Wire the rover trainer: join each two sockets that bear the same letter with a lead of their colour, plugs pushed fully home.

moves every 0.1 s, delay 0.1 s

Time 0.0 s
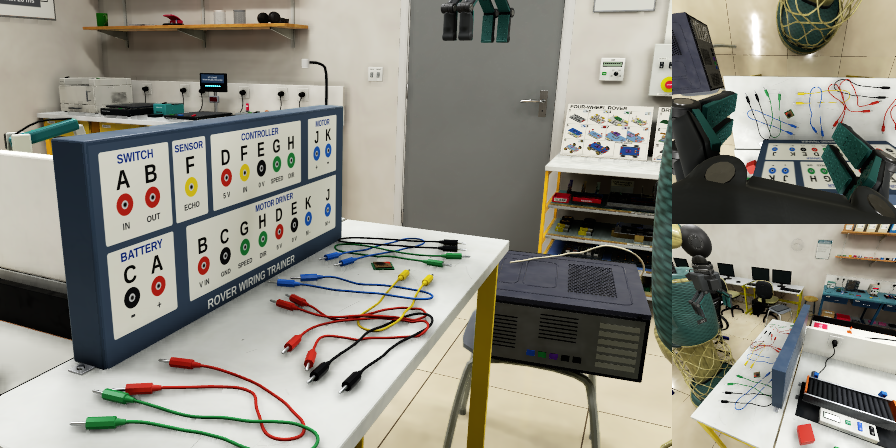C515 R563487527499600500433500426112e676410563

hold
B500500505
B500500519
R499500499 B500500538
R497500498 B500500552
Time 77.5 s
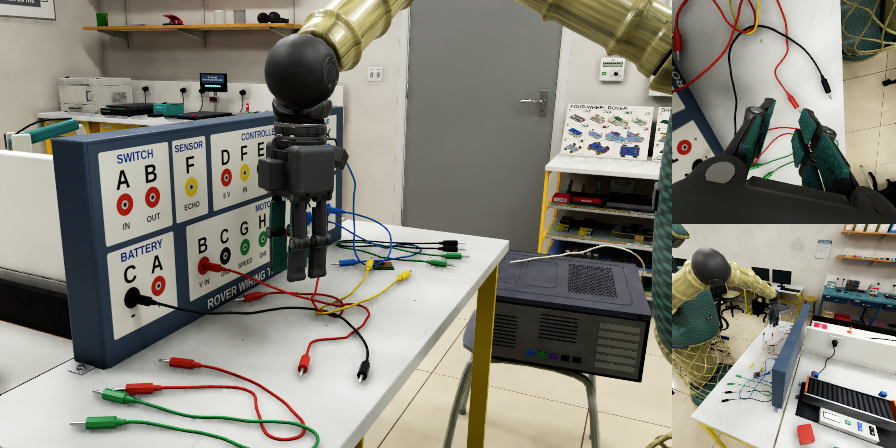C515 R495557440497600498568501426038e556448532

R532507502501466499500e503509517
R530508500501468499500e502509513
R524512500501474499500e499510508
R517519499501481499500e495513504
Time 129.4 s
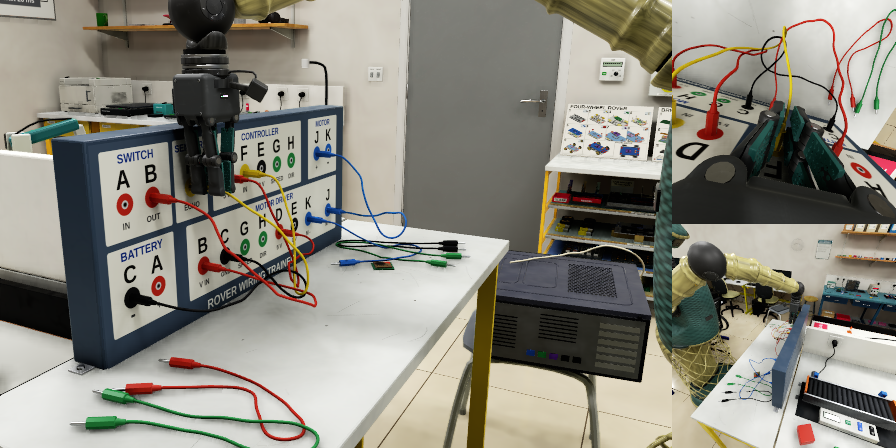C515 R460537469501600499456499410011e557443528

R504500498
hold
hold
R499500499
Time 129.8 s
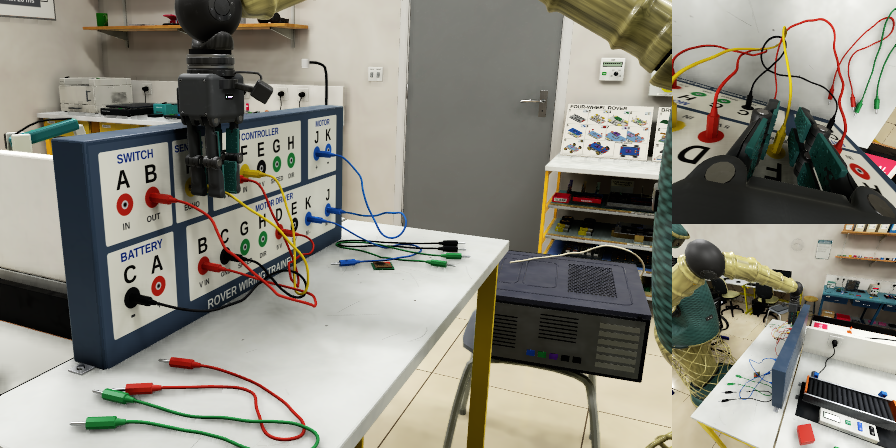C515 R461537468499600499456499410023e558442528

hold
hold
R501499500
hold
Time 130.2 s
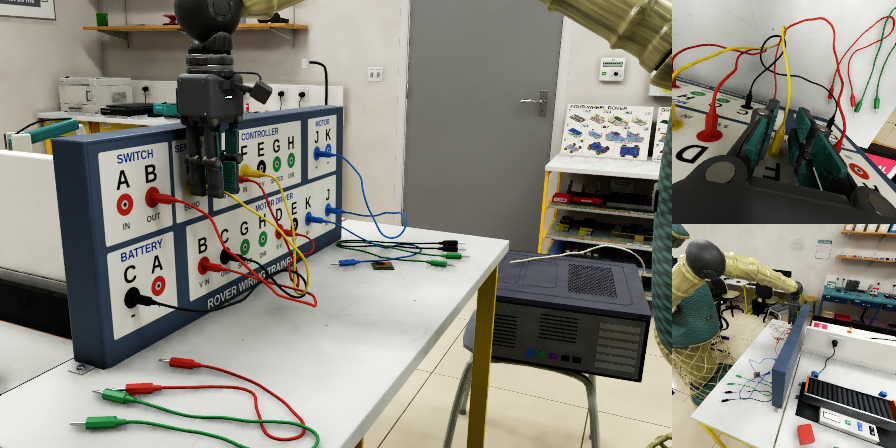C515 R461537468499600500456499410023e558442528

R501499500
R503496499
R506490497
R512484495
R517480496500498500500
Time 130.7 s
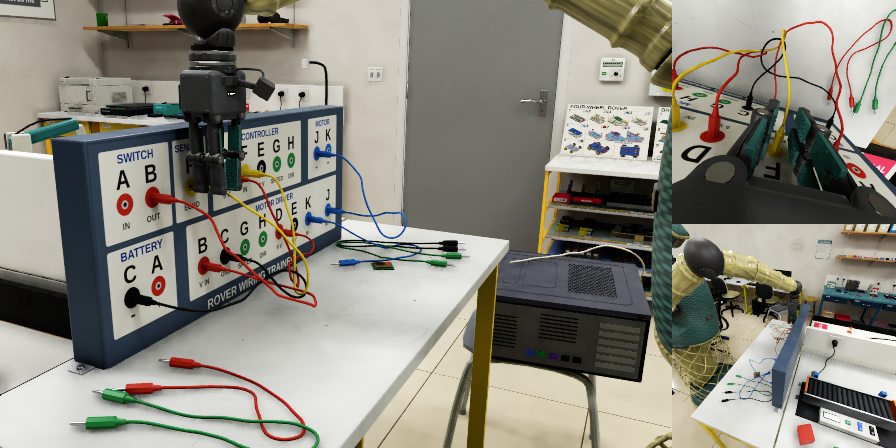C515 R463534468499600499456499410023e560438528

R523483504500491500500e516488516
R529488515500484500500e521492528
R534494528500476500500e525497539
R536497536500470500500e529502546
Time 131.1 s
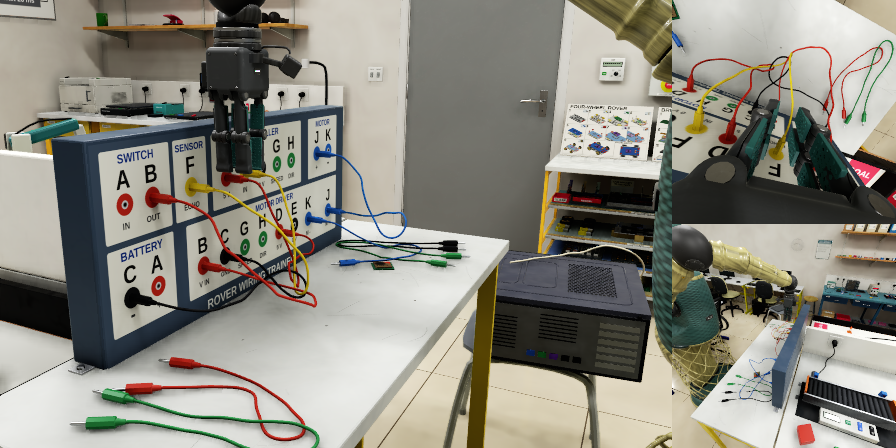C515 R474528471499600500473499404023e569434539

R536499540500467499500e530506549
R535501542501466499500e531510549
R534502543501465500500e533512548
R533502544500465499500e535515546
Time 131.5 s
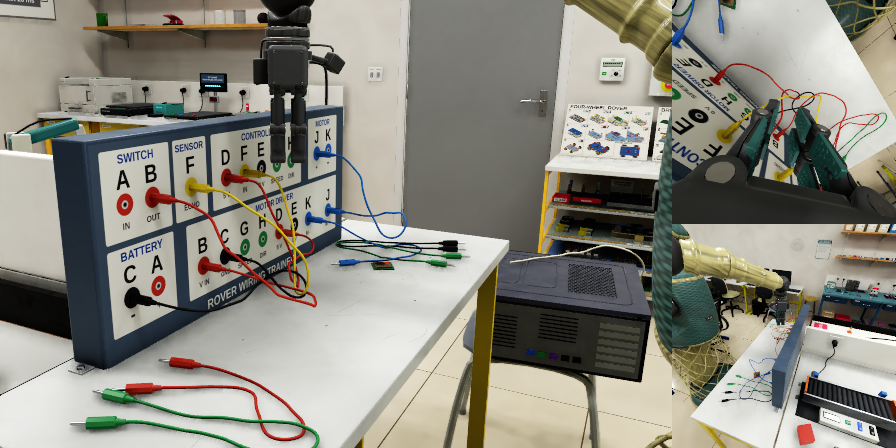C515 R489528488498600500522500402023e583438560

R533501544500464499500e536517544
R532502544500463499500e537519542
R531502543501463499500e537519539
R531501543501462499500e538520537
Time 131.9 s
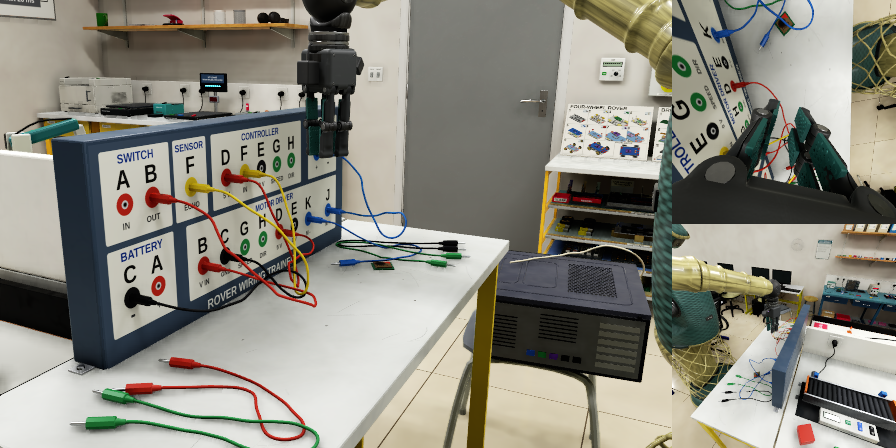C515 R503529508499600499570500429023e600446579

R529501541501463499500e538520533
R529502541500462500500e539521530
R528502539500462499500e538521527
R528501537501463499500e537520524
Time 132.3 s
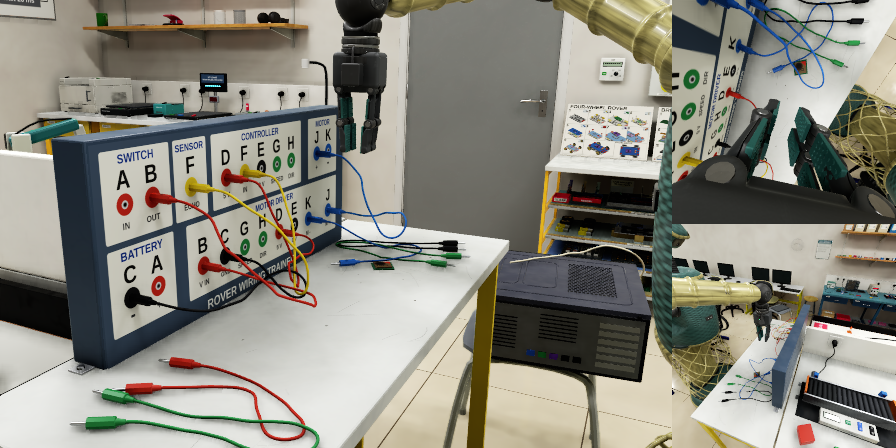C515 R516529526499600500598501478023e617455593

R527501534501463500500e537520521
R528501533500462500500e538520519
R528501532500462499500e537520517
R529502531501462499514e537519515
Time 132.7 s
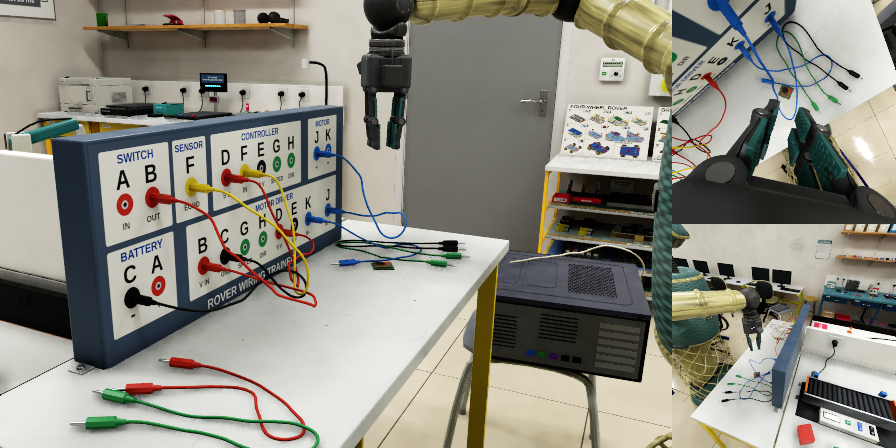C515 R529530541499600500594501534023e634464602

R529502529501463499500e537519513
R530501527501462500500e540519512
R531501525500463500500e539520510
R531502525500465499500
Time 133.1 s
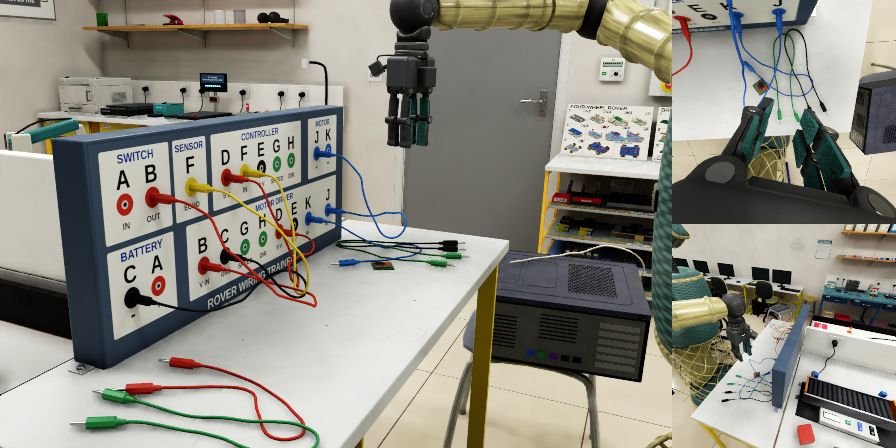C515 R542531554499600500561501579037e651473607

R526506521501470499500
R522511516501475499500
R515522509500484499500
R508534505500491499500
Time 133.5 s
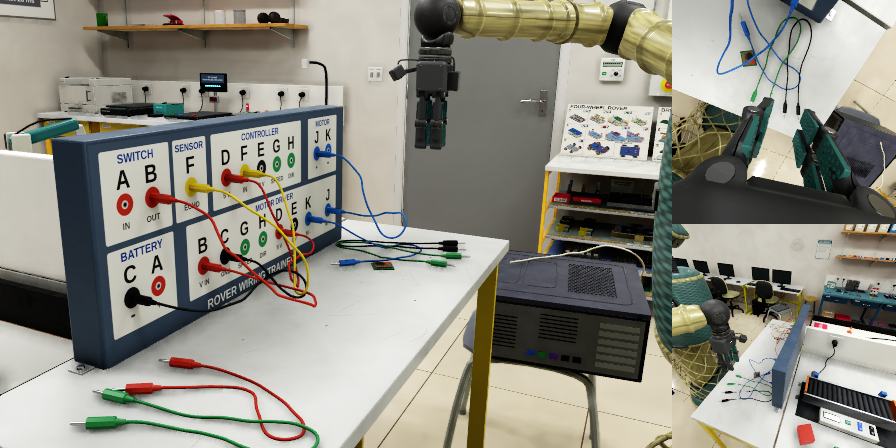C515 R553535562499600500523500597037e663479609

R503543502500496500500e503519504
R501549500
R500550499
R500549499
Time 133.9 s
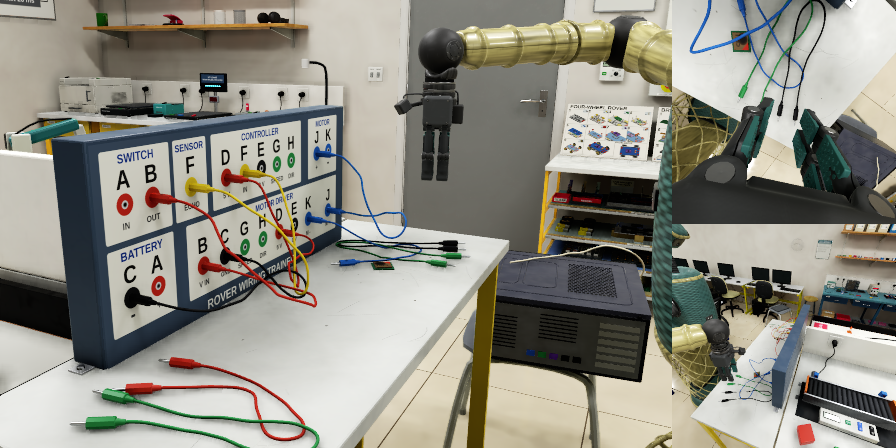C515 R554554563500600500518500598037e663486611

R500547499e494514502
R500543499e494515502
R500535500e493512501
R500526500e496509501
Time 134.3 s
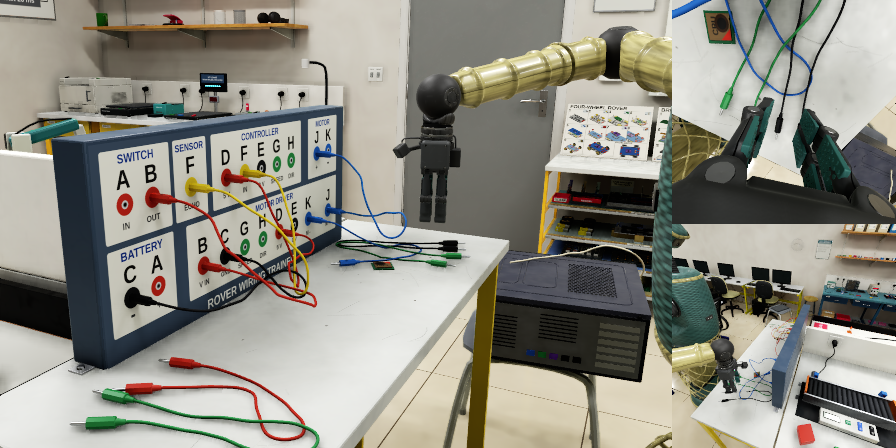C515 R554574563500600500518500598037e660492612

R500516499
R500509499
R500503499
hold
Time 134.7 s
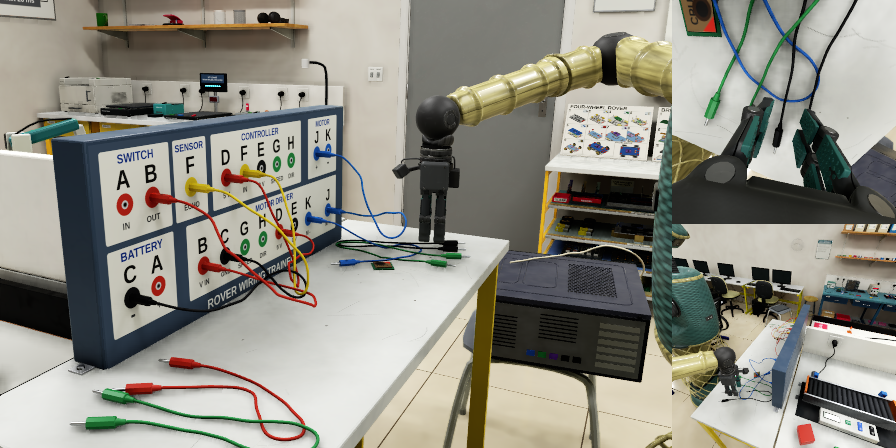C515 R554581563500600500518500598037e659494612

hold
hold
R501502499500498500484
R503504499500497500500
R505508498500495500500
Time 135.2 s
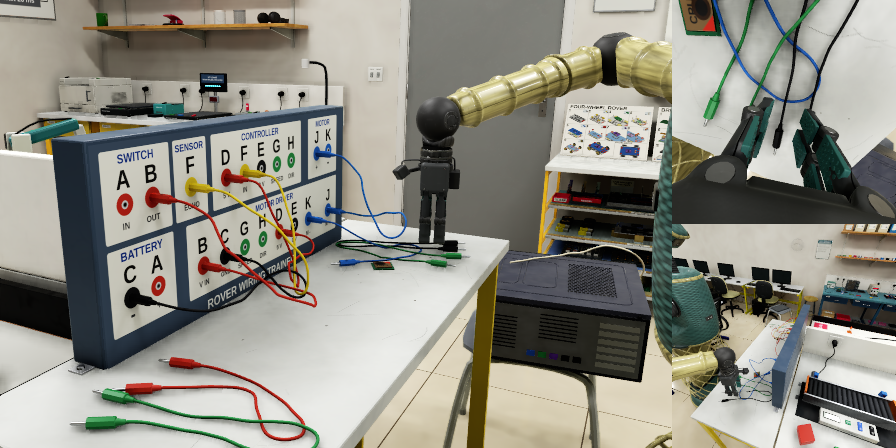C515 R554582563499600500516500599034e660494612

R506511497500494500500
R505511498500495500500
R503509499
R501506499
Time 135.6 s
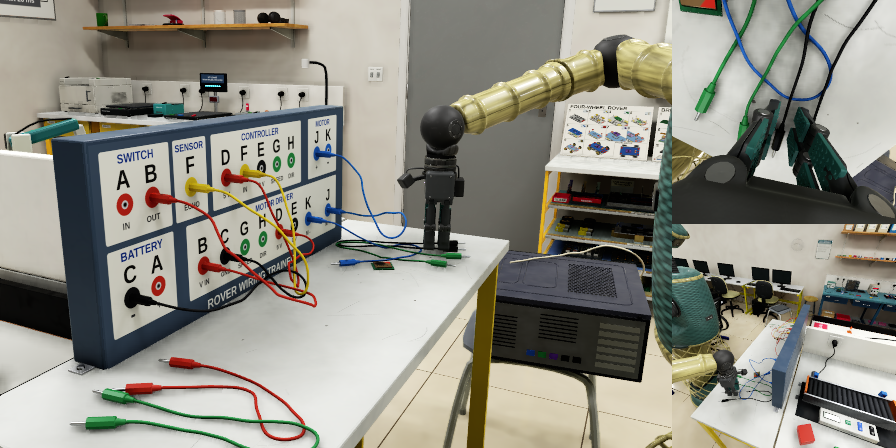C515 R557586562499600500509500600021e660495612

R500503499500500500478
hold
hold
hold
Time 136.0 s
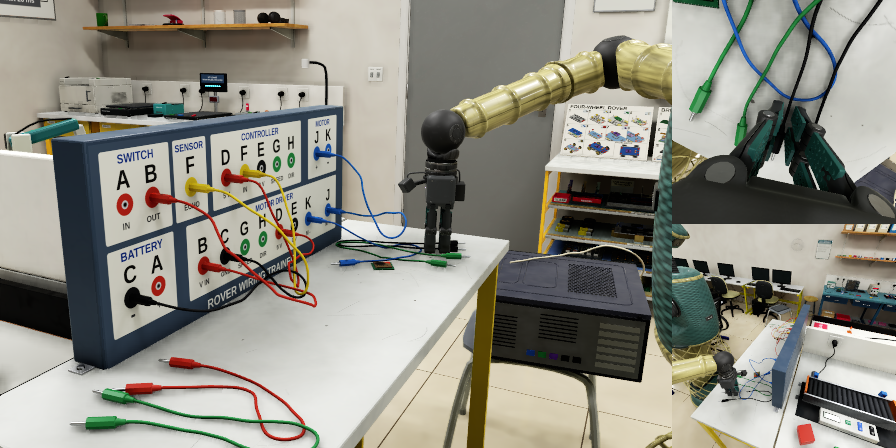C515 R557587562500600500509500600011e660495612

hold
R500495500
R500488500
R500472499
R499457499e506490498
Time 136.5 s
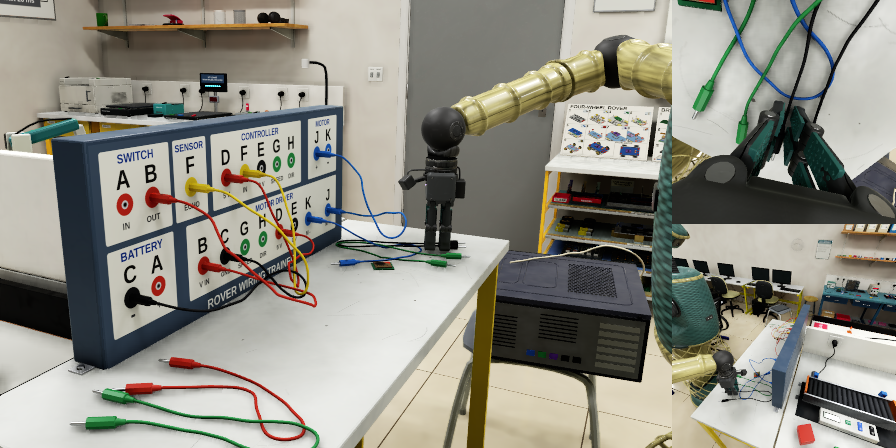C515 R557584562499600500509500600011e662494612

R499448499501502499500e508488499
R498446498500504499500
R494450495500511499500
R490458492500519499500
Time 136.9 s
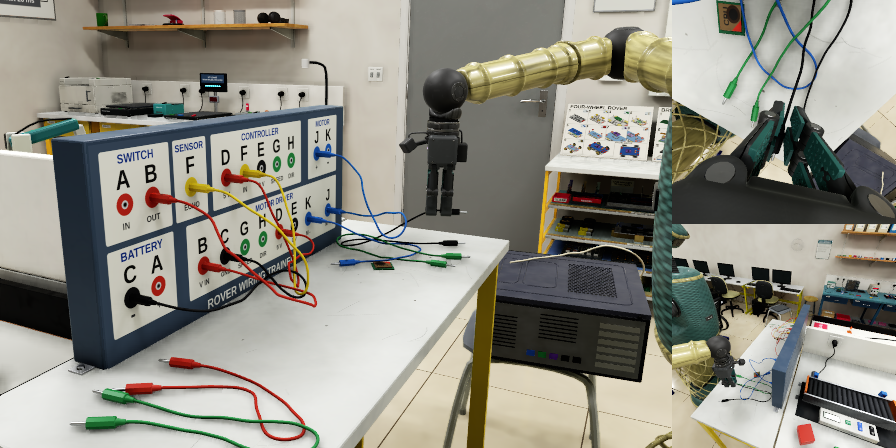C515 R556561562499600500514500599011e663487611

R486468489500527500500e484485497
R484475486500534500500e480486497
R485479484500537500500e479484496
R486478482500538500500e480481495
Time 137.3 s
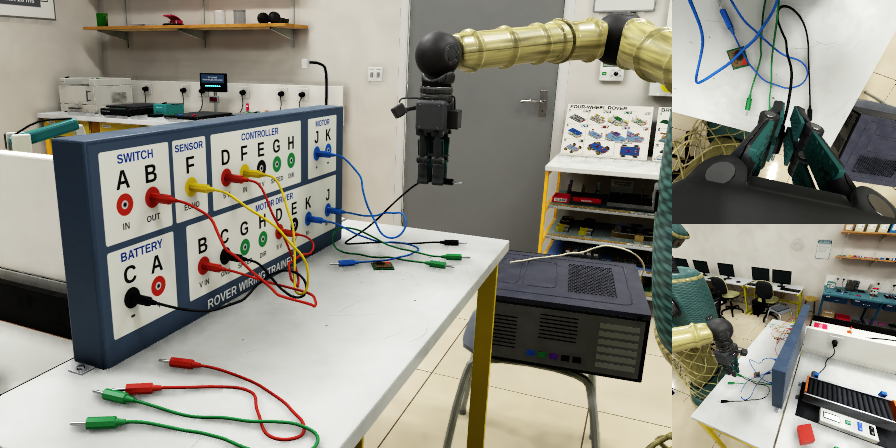C515 R550548557500600500555500583011e656480609

R487478481500539500500e481482495
R488479480500540500500e481482494
R488479479500539500500e481480493
R489479477500538500500e481479492
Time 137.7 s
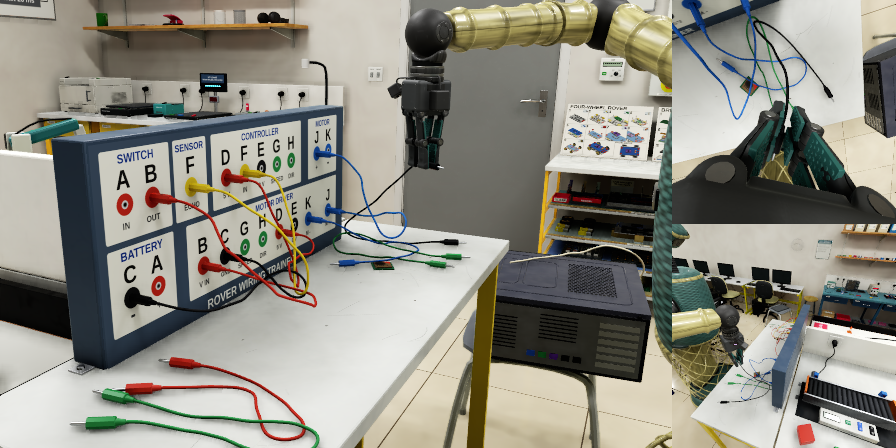C515 R545539549500600500592500539011e647472607

R489478475500539500500e481478491
R490480474500539500500e482478490
R489483475500539500500e481478489
R488488477500539500500e480479488
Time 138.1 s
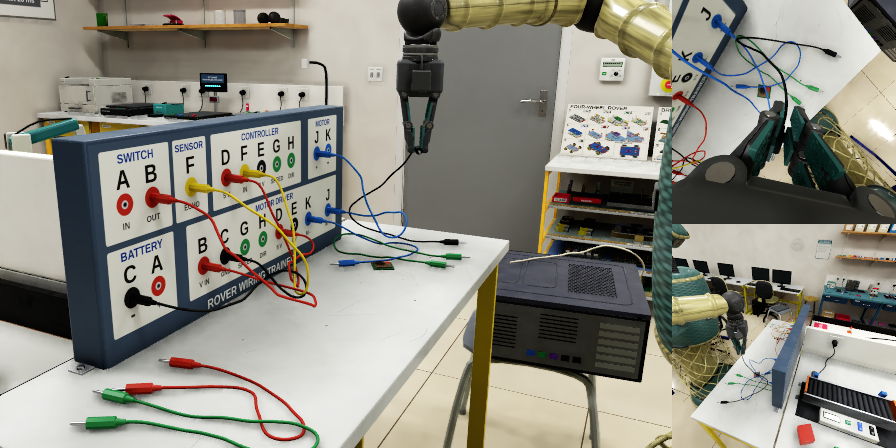C515 R540530538500600500598500481011e639462602

R486495481500539500500e480481488
R484502485500540501500e480485489
R481510489500540501500e479489490
R480516492500538500500e477492490
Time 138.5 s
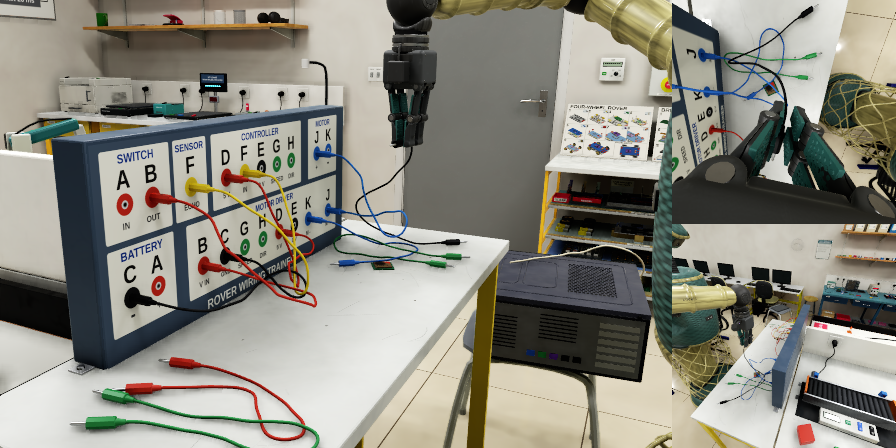C515 R534529530500600500571501429011e630455597

R478521495500538500500e476495491
R475524496500539501500e475496490
R473525496500539501500e473497489
R473525496500538501500e472498488
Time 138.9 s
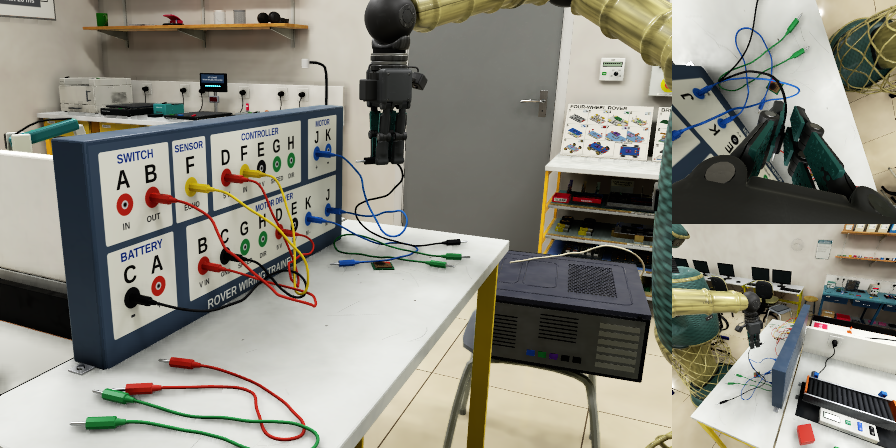C515 R523538528500600500520500402011e618453592

R473524496500537501500e472499488
R474523497500533501500e473500488
R476525499500526500500e474504490
R477528502500518501500e477509493
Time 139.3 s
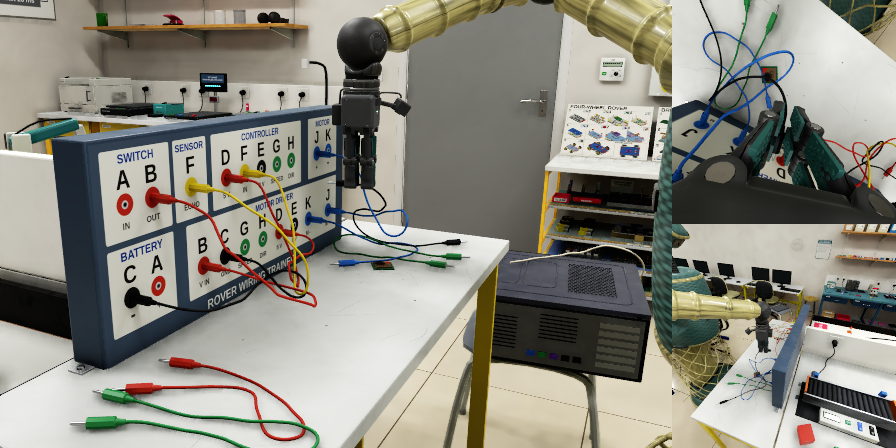C515 R512549527500600500469500405011e606453587

R480532505500510501500e480513496
R483533507500504501500e482516498
R486528506500501501500e486515499
R490523505e489512499
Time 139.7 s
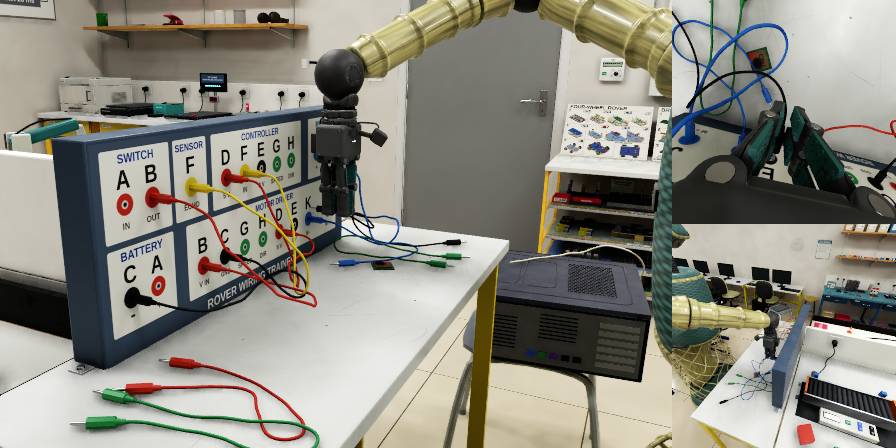C515 R503563529500600500456500410011e597459585

R494514503e493508500
R497507501
R499503500500500500500
hold
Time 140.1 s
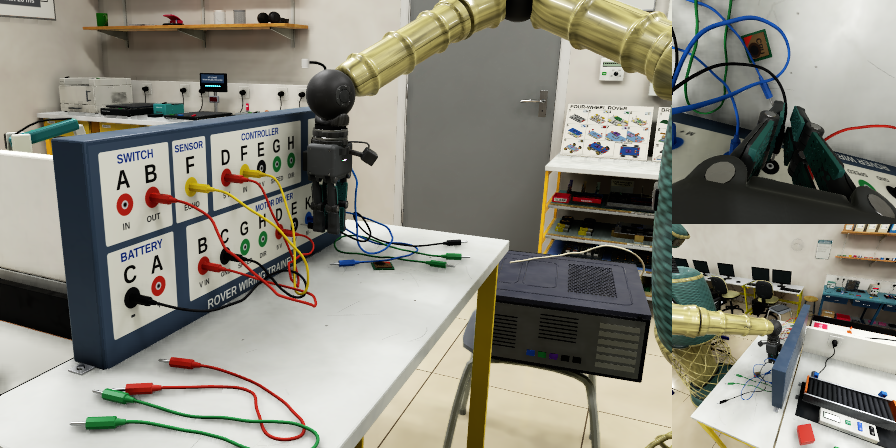C515 R501568531499600500456500410011e595462585

hold
hold
R498500500
R495500501500501500500
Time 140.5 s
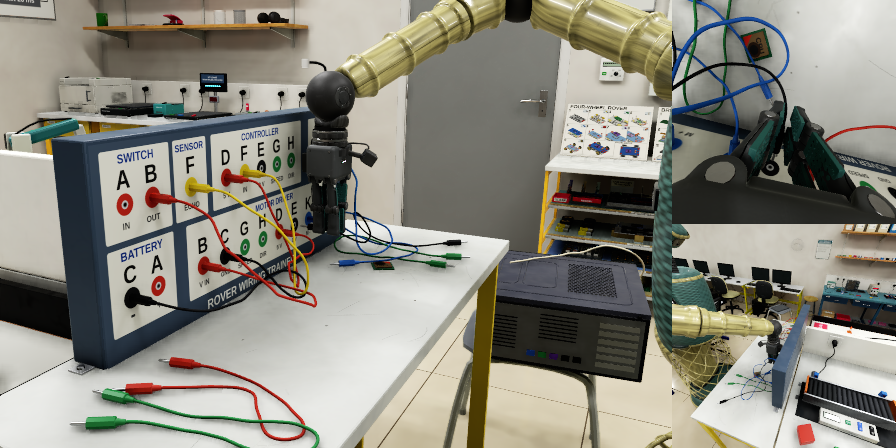C515 R500568531499600500456500410011e595462585

R492501502
R491501503
R492500504
R494499503
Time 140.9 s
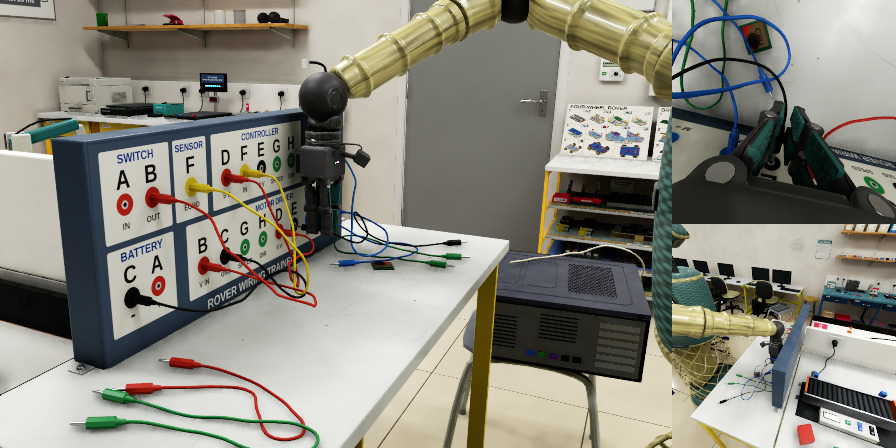C515 R498569532500600500456500410011e593462584

R495499503
hold
hold
R498499502
R501499500
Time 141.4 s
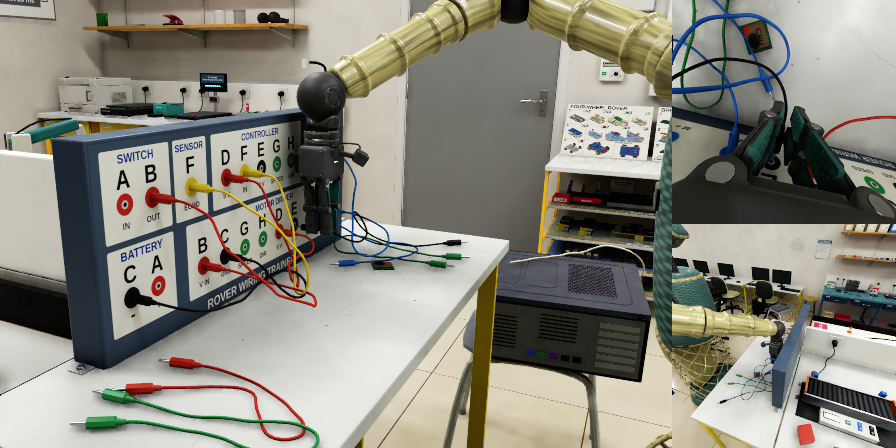C515 R498569532500600499456500410011e593462584

R503499499501501502500
R503499499501502502500e505499502
R499499501e502502502
R495499503500501501500
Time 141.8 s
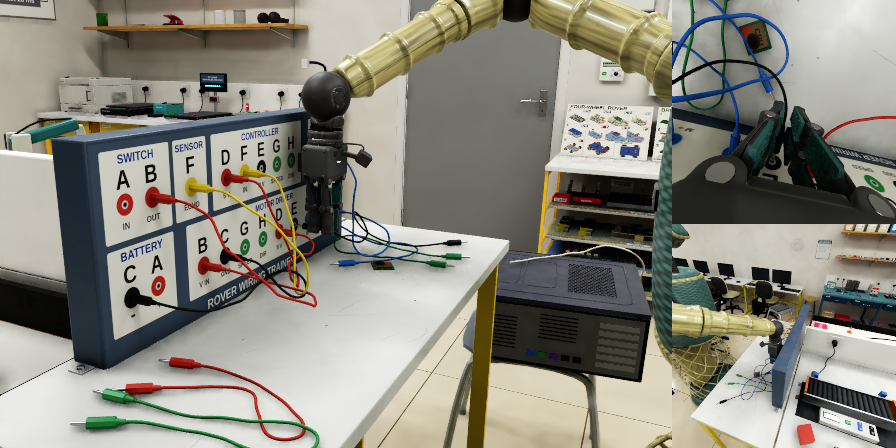C515 R498568532498600501454499411011e594462585

R494500503
R494500502
R496499502
hold
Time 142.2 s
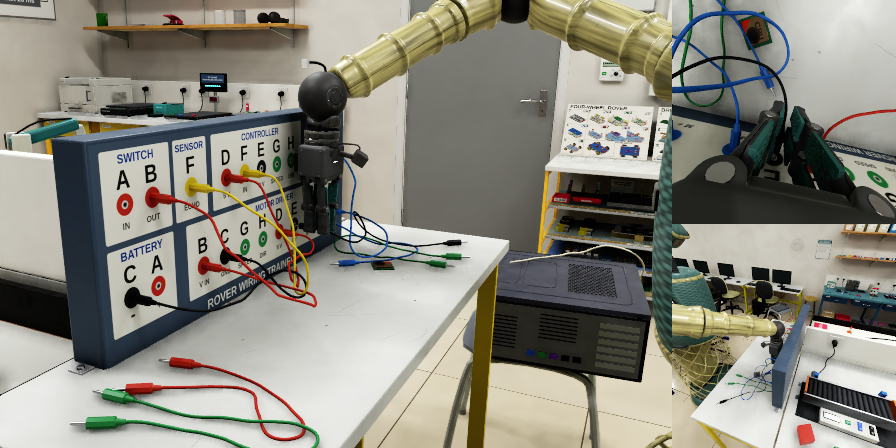C515 R496569533498600500454499411011e593462584

hold
R497499501
R496499502501500501510
R496499502501500501505
hold
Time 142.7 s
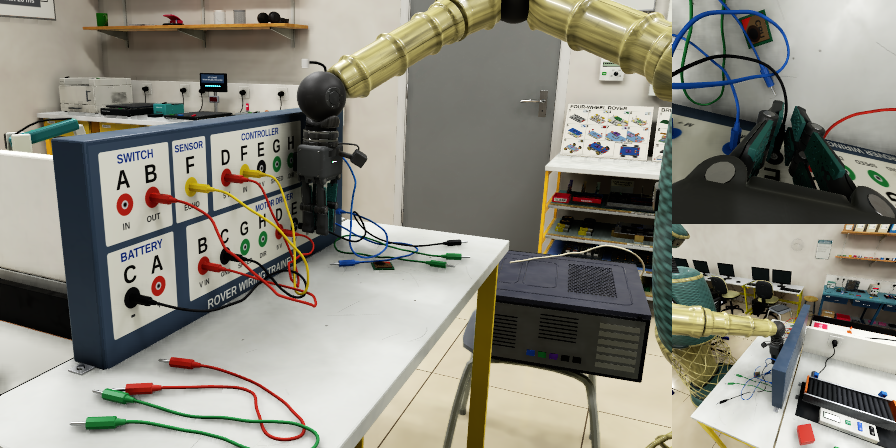C515 R495568533497600501454499411020e593462584

hold
R502500499
R505501497500499501500
R509502495501498502500
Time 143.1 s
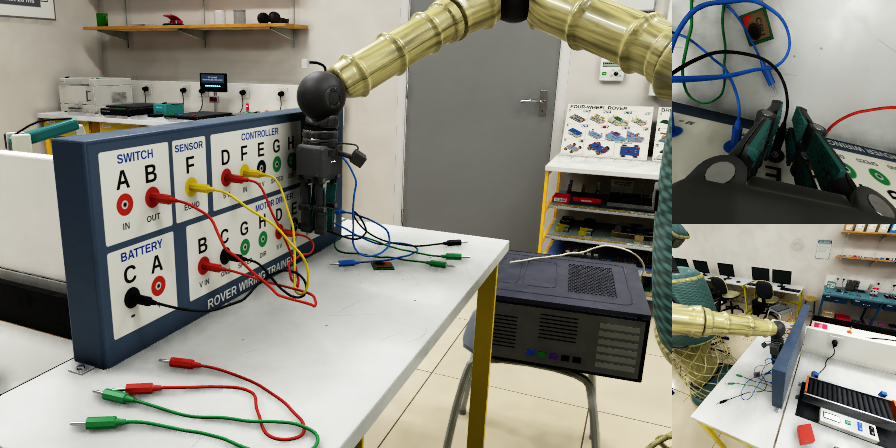C515 R496569533496600501454499411016e594462584

R511502495501498502500
R510502496501499501500e505500503
R505501497501499501500
hold
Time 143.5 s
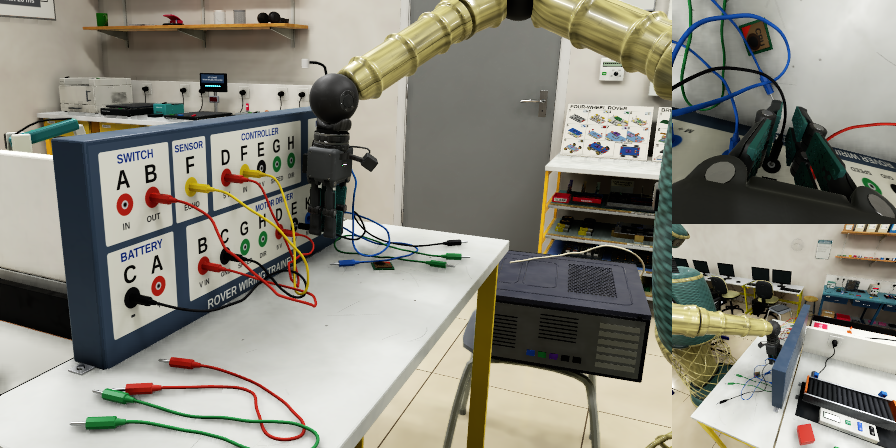C515 R500570531494600502456500410016e596461585

hold
R500500500500500500491
hold
hold
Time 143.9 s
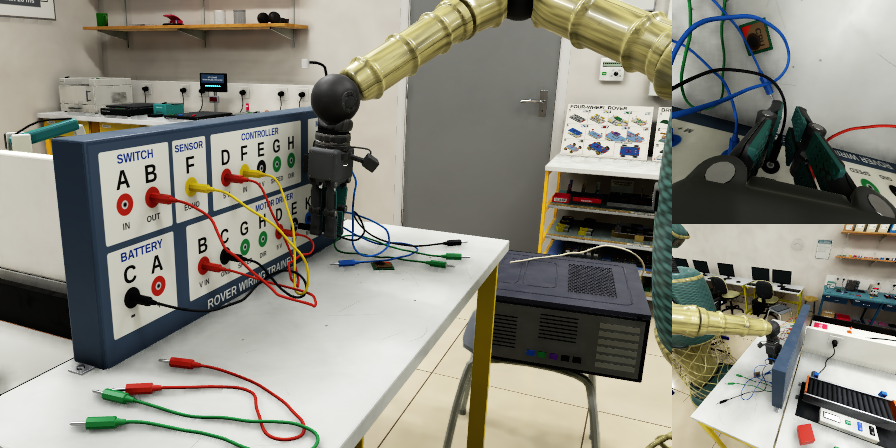C515 R500570531494600503457500410007e596461585

hold
hold
R499499500
R497498500
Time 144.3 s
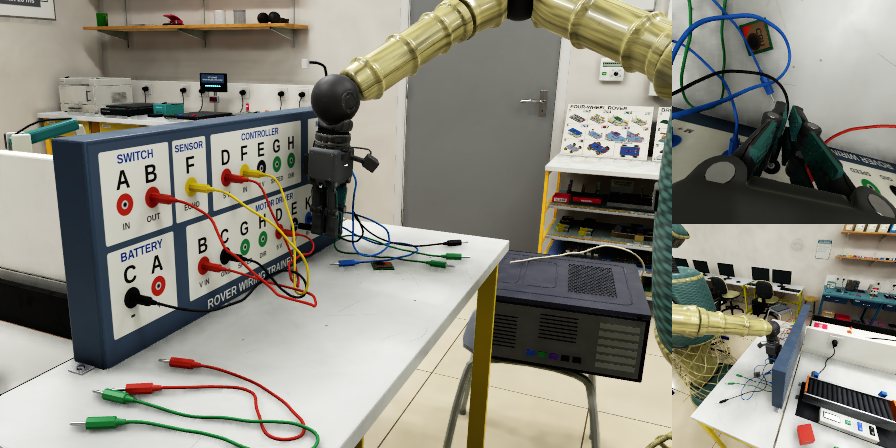C515 R500570531494600502456500410007e596461585

R495497501
R492497503500500500500
R492500505
R492502506
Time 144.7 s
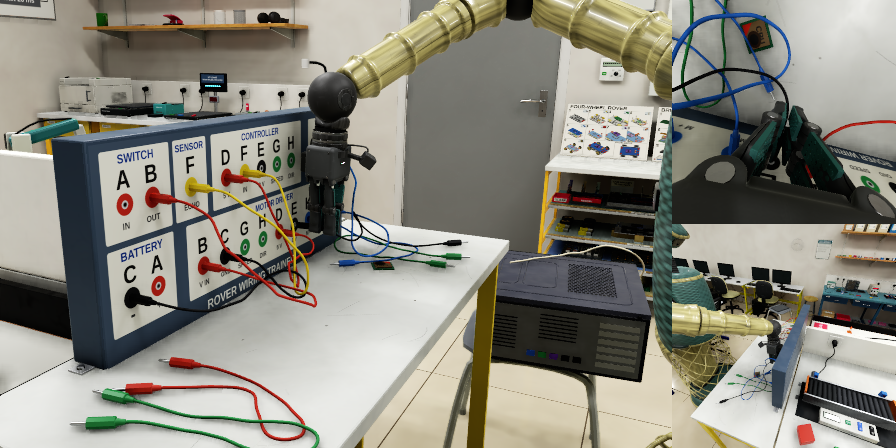C515 R498569532495600502457499410007e595461585

R491501506
R489499506
R486498508
R483498509e496504499
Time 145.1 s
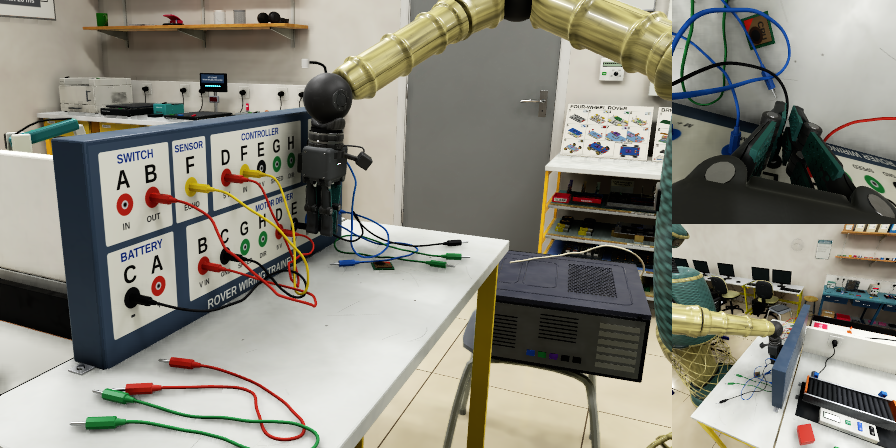C515 R497569533496600501457499410008e594462584

R485498509
hold
R487499508
R490499506
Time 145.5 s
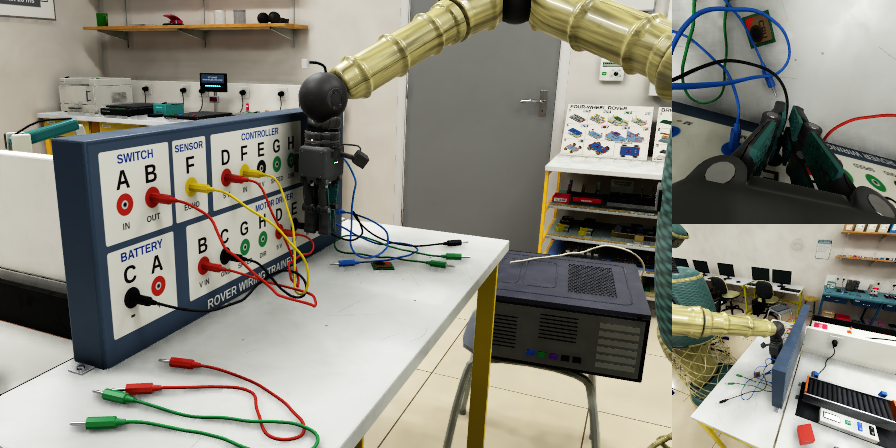C515 R497569533497600501457500410008e593463584

R495499503
R500500500502501503516
R501500499
R501500500501500502500
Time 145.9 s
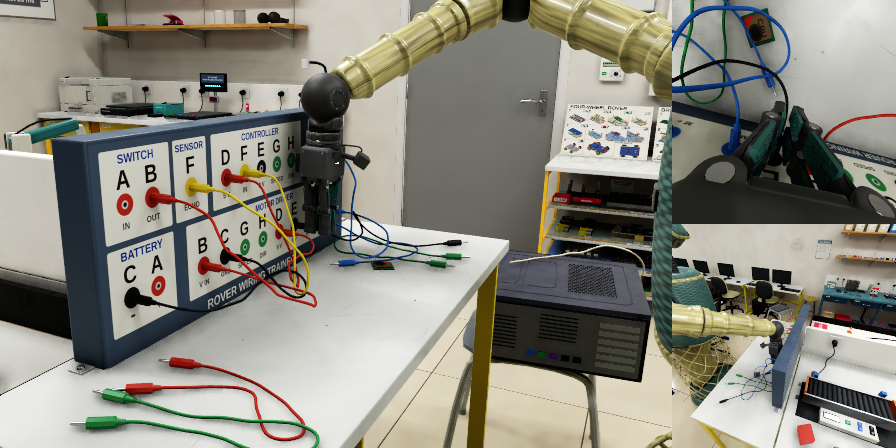C515 R497569533495600502456500410023e594461584

hold
R500499500
hold
hold
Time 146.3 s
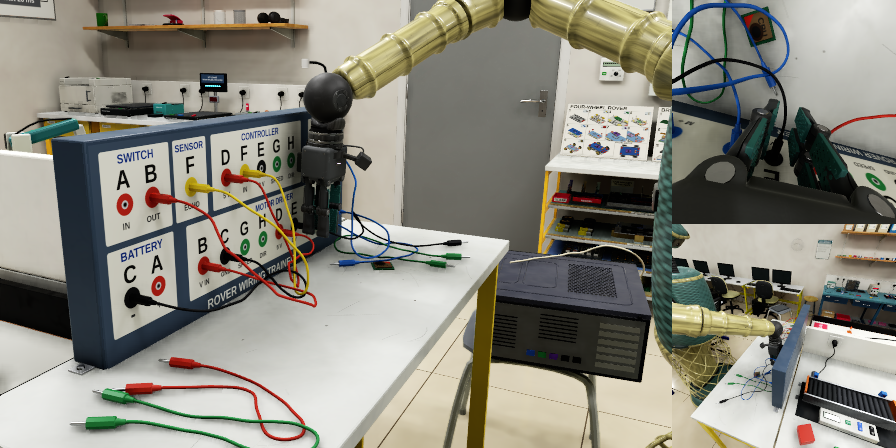C515 R497569533494600502456500410024e594461584

hold
hold
R503490498e505498502
R506477497e510491502
R509461496e516482501
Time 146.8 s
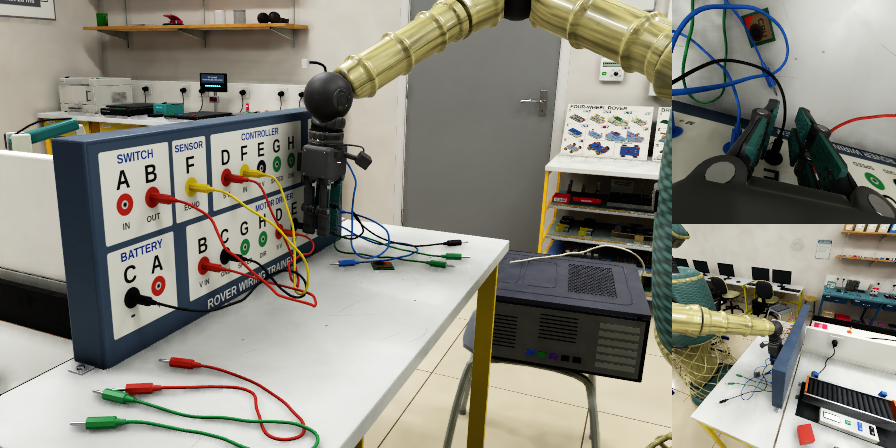C515 R498566532494600502456500410024e597459585

R510450494e519477500
R510445494e520476499
R510446496500499499500e521477499
R513451499500493499500e522483501
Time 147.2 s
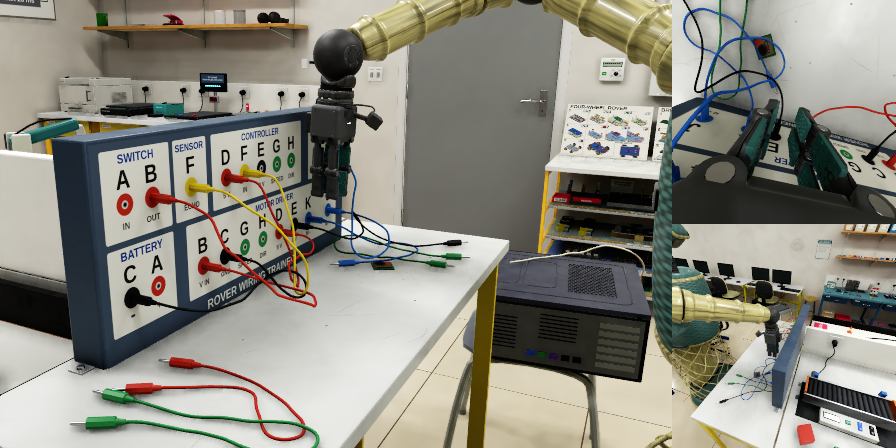C515 R502545530493600503456499410024e605449585

R516457502500486499500e525489506
R521471508500477499500e528500513
R525485513500469499500e529509518
R525495516500464499500e529515520
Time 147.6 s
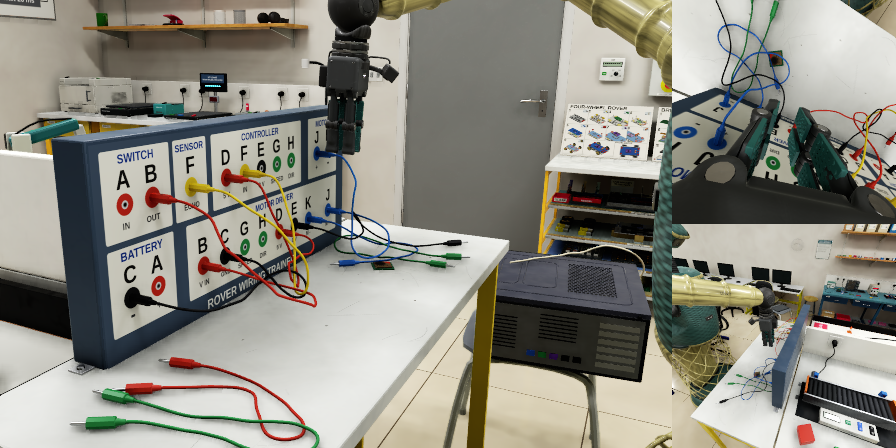C515 R510529532494600501482500402024e617448590

R524499517500462499500e527518519
R522501517500461499500e525519517
R521501516500461499500e523517515
R519501515500462499500e521516513
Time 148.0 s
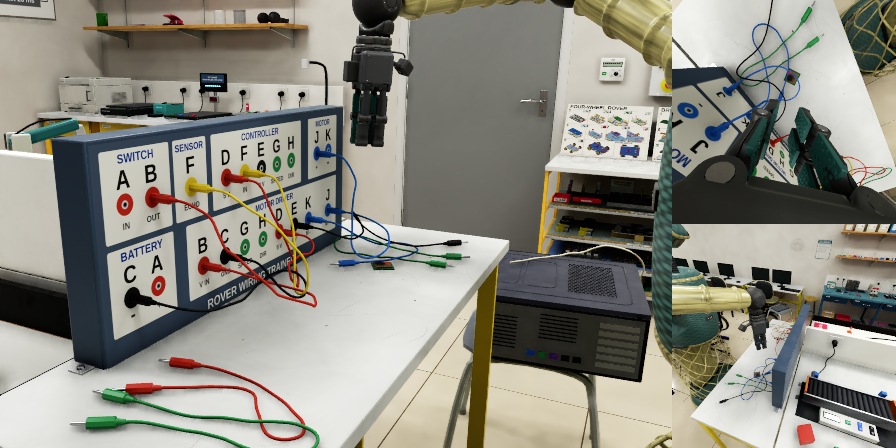C515 R520529540495600498538500407024e629456598

R517501514501462499500e518516511
R516502513501462499500e516516510
R515501512501461499500e516513509
R514501510501461499500e513511507
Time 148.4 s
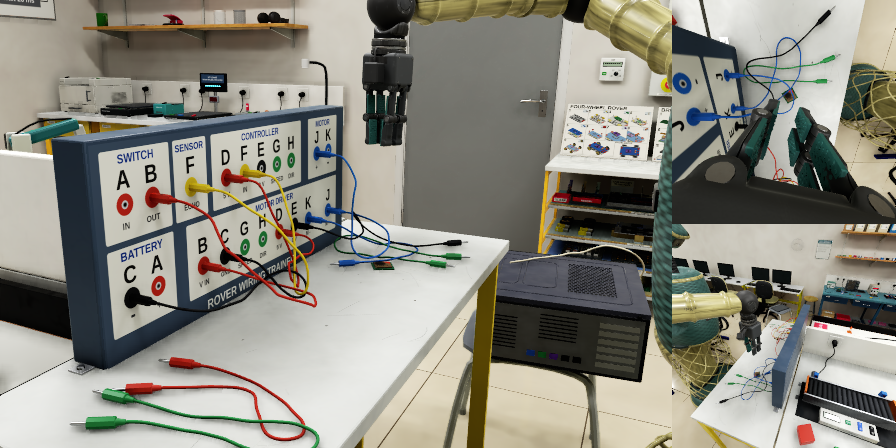C515 R528529546497600497582500443024e636463602

R514501509501461500500e513511506
R513501507501462500500e513510506
R514500506501461500500e511510505
R514501504501461499500e510510505
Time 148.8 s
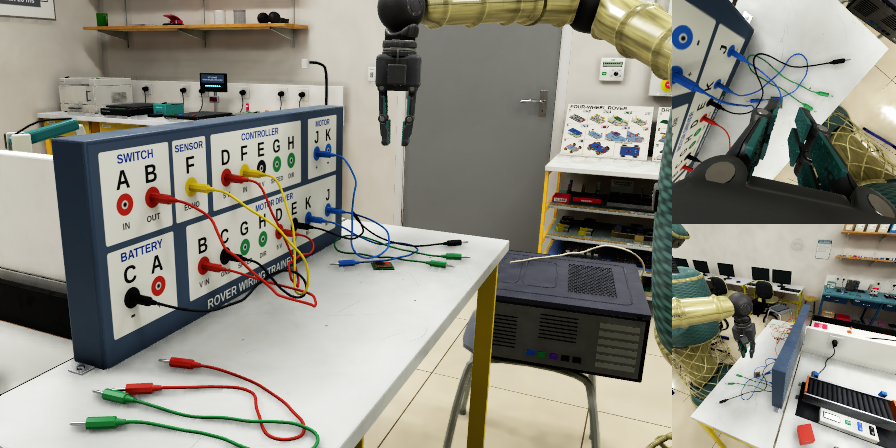C515 R534530550499600497600501498024e642467605

R513501503501461500500e510509504
R513501501501461500500e511508504
R515500500501461500514e512508504
R516500498501461500500e512508504
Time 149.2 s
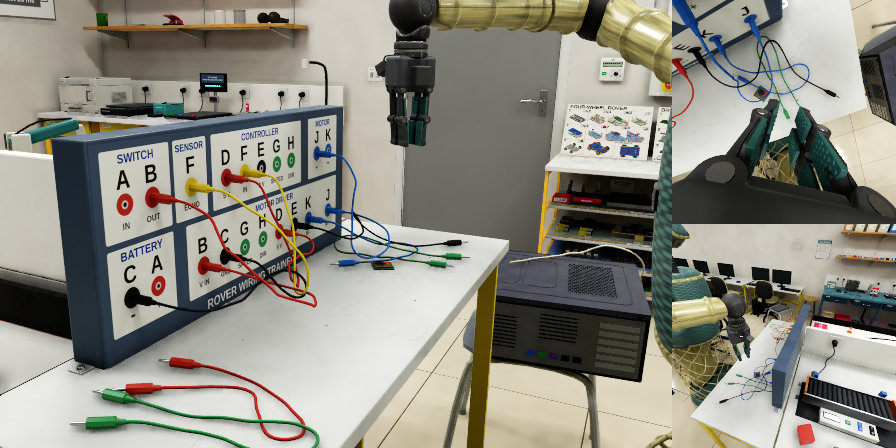C515 R540531551500600499584500554024e647471607

R517501497500462500500e512508503
R518502496500462500500e514508503
R518502495500464500500e513509503
R517503496500467500500e513509503
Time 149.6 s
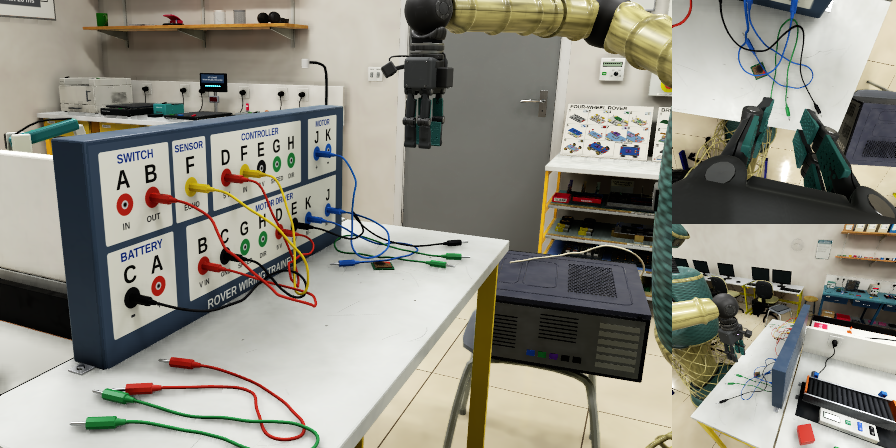C515 R548531550500600500541500591038e653475608

R515508496500473500500e512509503
R511520497500481500500e508511503
R507532498500489500500e504514503
R503543499500495500500e500516503
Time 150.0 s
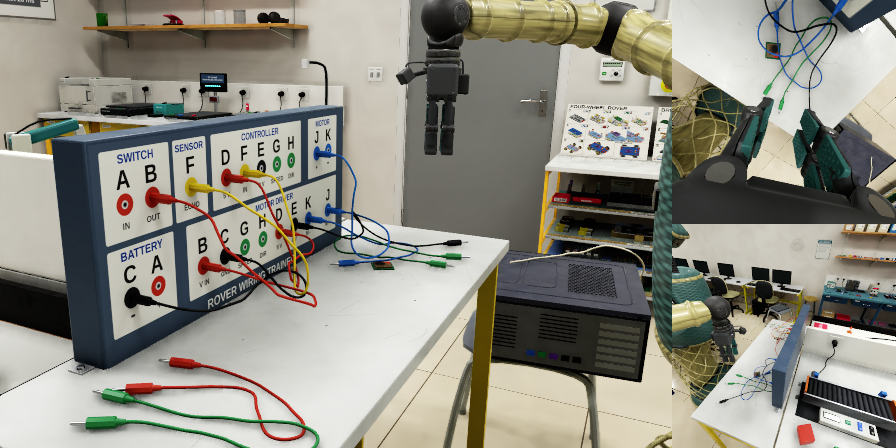C515 R553537549499600500506500600038e657480610

R500549499500498500500e496516503
R500550499e495516503
R500550499e494519503
R500549500
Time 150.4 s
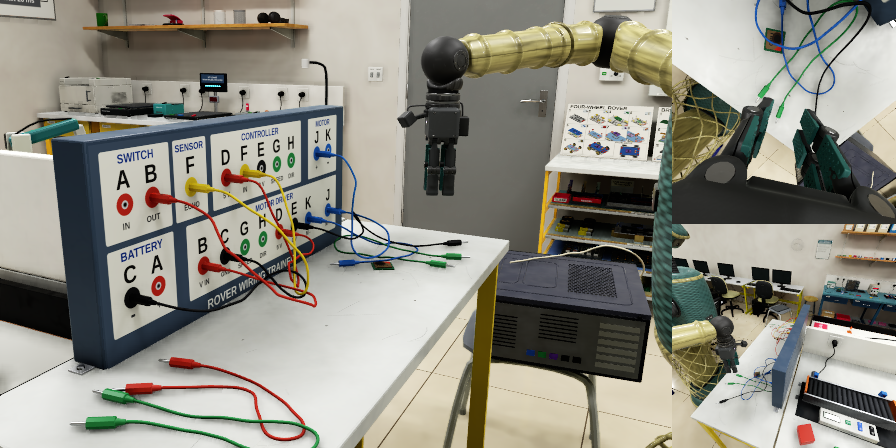C515 R554559549500600500503500600038e654488611

R500545500
R500537499
R500529499
R500518499
